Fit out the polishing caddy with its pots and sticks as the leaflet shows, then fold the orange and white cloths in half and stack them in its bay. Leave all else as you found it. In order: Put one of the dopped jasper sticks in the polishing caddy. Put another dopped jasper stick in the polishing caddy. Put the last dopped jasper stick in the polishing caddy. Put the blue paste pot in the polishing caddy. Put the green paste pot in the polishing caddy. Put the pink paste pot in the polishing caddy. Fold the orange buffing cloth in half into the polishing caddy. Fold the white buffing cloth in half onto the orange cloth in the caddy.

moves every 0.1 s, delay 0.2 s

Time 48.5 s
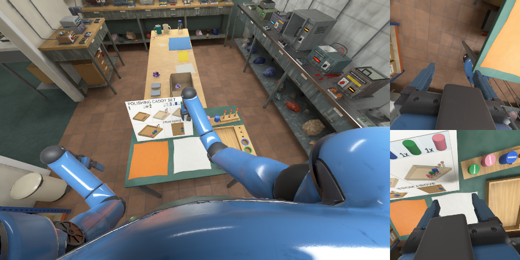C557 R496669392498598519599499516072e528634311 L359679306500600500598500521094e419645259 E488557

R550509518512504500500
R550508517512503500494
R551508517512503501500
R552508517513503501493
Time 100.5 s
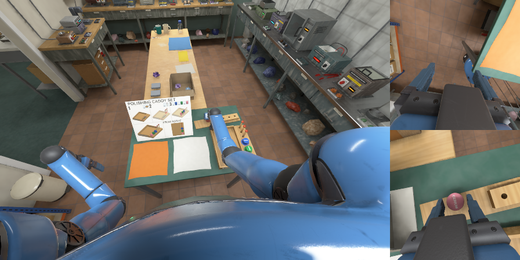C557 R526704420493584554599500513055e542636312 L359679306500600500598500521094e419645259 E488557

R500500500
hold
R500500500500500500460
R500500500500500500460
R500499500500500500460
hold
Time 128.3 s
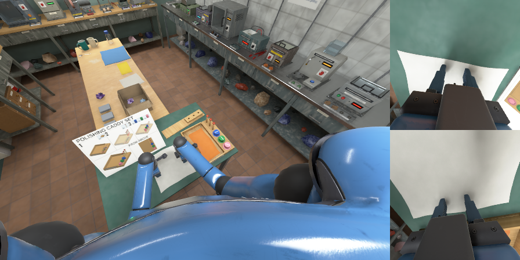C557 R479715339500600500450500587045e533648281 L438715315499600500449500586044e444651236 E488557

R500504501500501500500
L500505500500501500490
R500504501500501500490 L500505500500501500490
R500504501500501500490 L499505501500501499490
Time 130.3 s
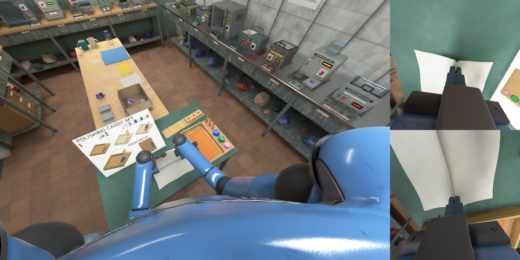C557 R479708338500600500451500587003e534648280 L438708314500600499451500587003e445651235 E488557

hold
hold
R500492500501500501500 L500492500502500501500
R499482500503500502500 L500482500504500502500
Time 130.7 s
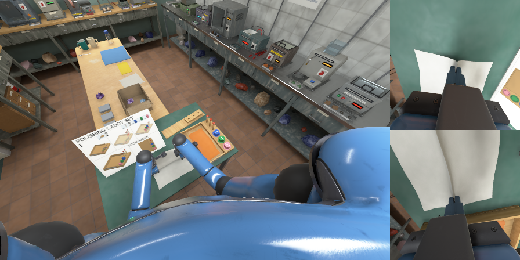C557 R479708338500600500451500587003e534648280 L438708314500600500451500587003e445651235 E488557

R500469500506499504500 L500469500506499503500
R501457501509499505500 L500457501508499504500
R504451501510501505500 L503451504510501505500
R509453502510504505500 L506453510510504506500
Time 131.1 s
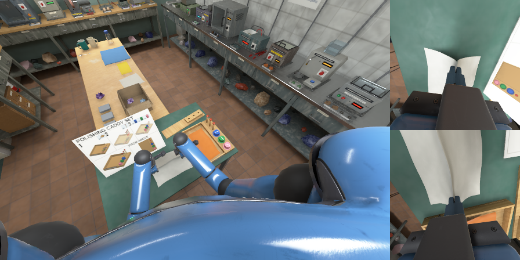C557 R479692339494599511451487586002e537649276 L438692315494599511451488586003e445651231 E488557

R519469504507510503500 L513469520508510505500
R528486506504515502500 L519486530506515503500
R532496507503518501500 L522496535505517502500
R533499506503518500500 L523499535505518501500
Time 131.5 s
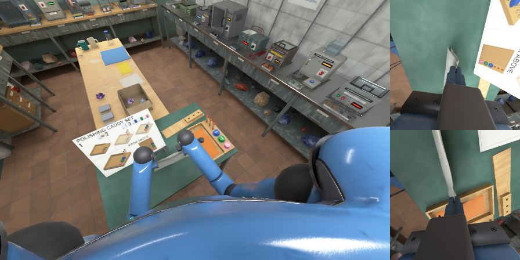C557 R489680340492597522467477592002e542650272 L444681325491597524467475591003e444651235 E488557

R531499505503518500500 L525498534505518500500
R530499504503518500500 L526498533505518500500
R529499504503518500500 L527498533505518500500
R528498505503518500500 L527498533505518500500
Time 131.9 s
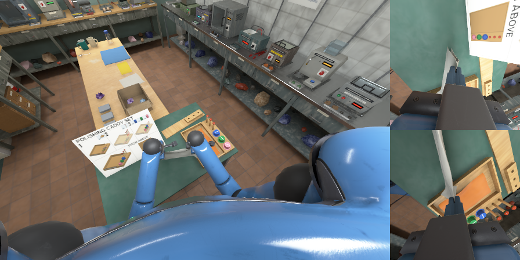C557 R501680342497596527491473596002e547651266 L454680338497595531490469595003e445651245 E488557

R527499505502518500500 L529499534505518499500
R526499505502518499500 L530499534505518499500
R525499504503518499500 L531499534505518499500
R524499504503518499500 L531498533505518498500
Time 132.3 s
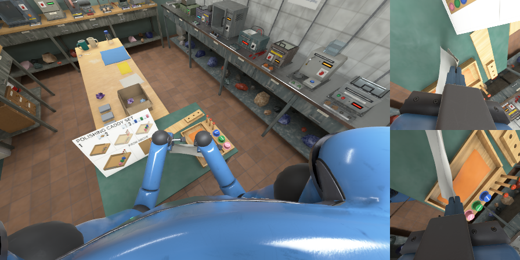C557 R513680344505595530517470594002e550651263 L467680353507593537516462591003e448650257 E488557

R523499505502518499500 L532498532505518498500
R522498505502518498500 L534498532504518498500
R521498506503518498500 L535498532504518497500
R519499507503517498500 L535498531504518497500
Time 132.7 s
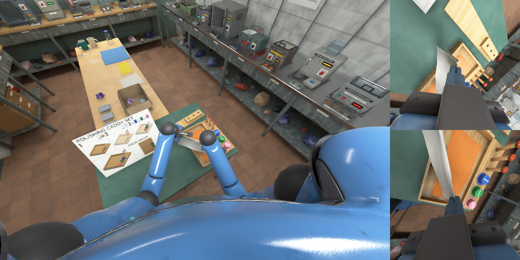C557 R523679347515594531542466584002e550651262 L481679368519590540539456581003e451646269 E488557

R518499506502516498500 L534499529504517497500
R517499506501516499500 L532499526504516497500
R515499506501515499500 L530498522503515497500
R513499505502513498500 L527498520503513497500
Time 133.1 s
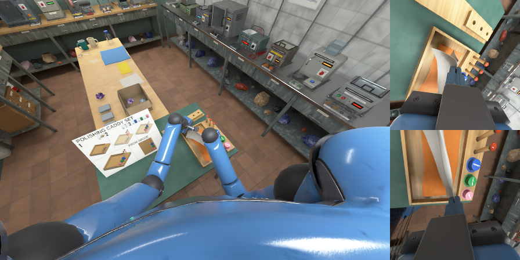C557 R532679350526592528563462568002e549651264 L498679382535586537558449563003e456640282 E488557

R511499505502512498500 L526499519502512497500
R510499506501511498500 L525499518502511497500
R510501506501511498500 L524501517503511497500
R510506505502510498500 L522506515503510497500
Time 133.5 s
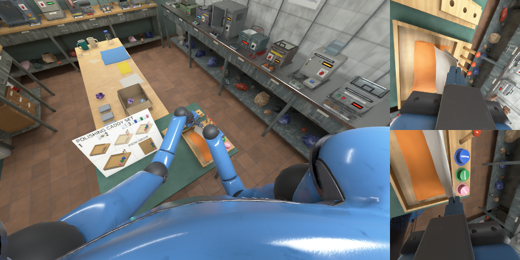C557 R537679352533591525572459556002e547651268 L508678390543584533566445552003e460632294 E488557

R506515503502507498500 L514514510502507497500
R501521500502503497500 L504521503502503496500
R494520495503501496500 L494521497503501496500
R487516491503500495500 L486517491502500497500
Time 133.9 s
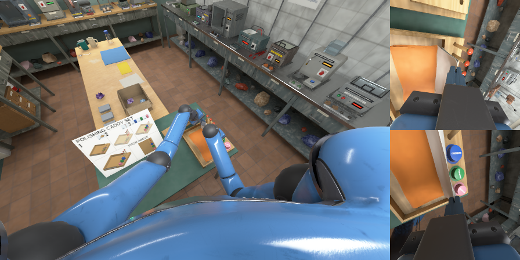C557 R539686353539589524576454546003e547651268 L514686394552580531568440542003e462626300 E488557

R482510488503500496500 L481510488502499497500
R479507487502500496500 L479507487
R480507487502500496500 L479507487501500498500
R481508488503500496500 L481509489501500498500
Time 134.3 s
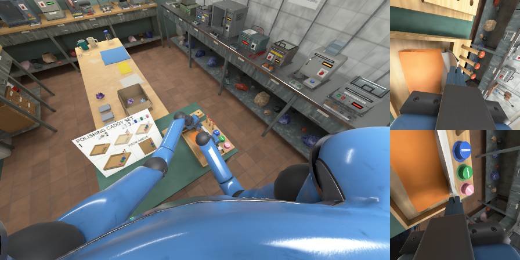C557 R531690349545585528572447544003e548651266 L507690389554577534565436541003e457633293 E488557

R483512490502500496500 L483512490501500499500
R486514491502500496500 L485514491501500499500
R488515492503500496500 L488516492
R489516493503499496500 L489517493
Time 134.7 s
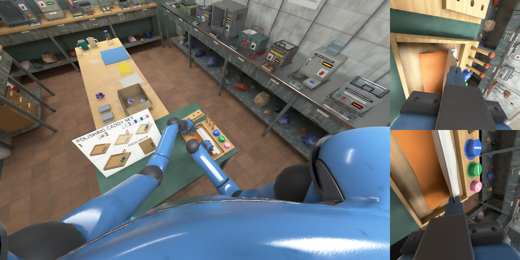C557 R524696344551580531568440542003e547651266 L499696385556575535564434540003e453637287 E488557

R490517494502500496500 L489517494
R491517494502500497500 L490517494501500499500
R492514495502500497500 L492515495
R493512496502500497500 L493512496
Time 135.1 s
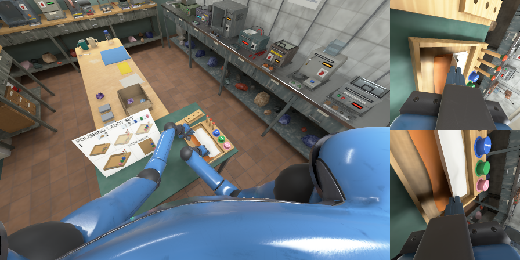C557 R520703341556576534565435540003e546651267 L495704382557574535563433539003e451639285 E488557

R496506497 L496506498
hold
hold
R501500500
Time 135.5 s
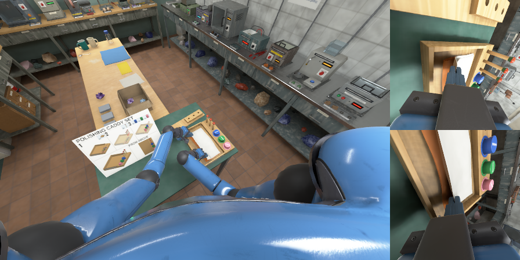C557 R518706340557574535563433539003e544651267 L493706381557574535563433539003e450639284 E488557

L500500499
R500500500
L500500500
hold
R500500500500500500515 L500499500500500500515
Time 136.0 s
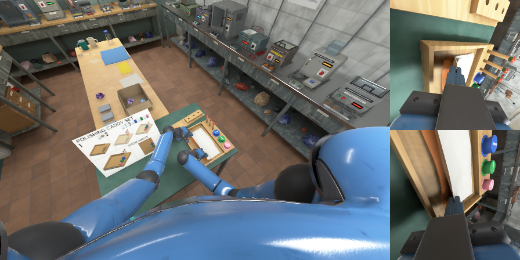C557 R518706341557574535563433539003e544651267 L493706381557574535563433539003e450639284 E488557

hold
L500500500
hold
hold
hold
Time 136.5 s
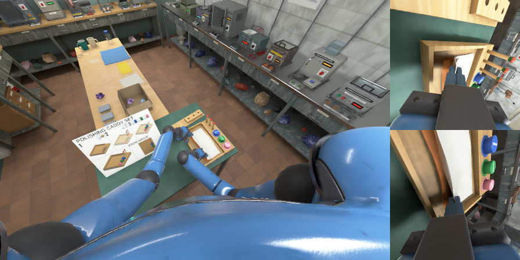C557 R518706341557574535563433539006e544651267 L493706381557574535563433539018e450639284 E488557

R499498499 L499498499
R496494497 L496494497
R492489495499500501500 L492490495
R488484493498500503500 L488485493498500502500
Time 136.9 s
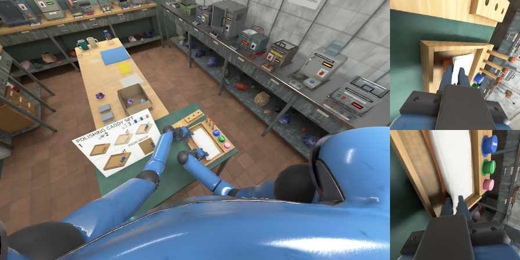C557 R518705340557574535563433539018e544651267 L492705381557574535563433539018e450640283 E488557

R486482491497500506500 L487482491497500505500
R488485492495500509500 L489484492496500508500
R491487494493500511503 L490487494494500509503
R491488495492500513500 L490488495493500510500
